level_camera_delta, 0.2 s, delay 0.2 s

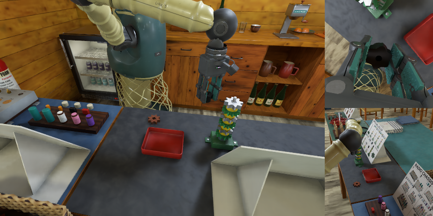R 167 320 512, 0 100 1, -94 0 -34, 37. Camera 500, 0 60 80, 100 0 0

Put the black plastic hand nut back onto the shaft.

R528425471499464500464
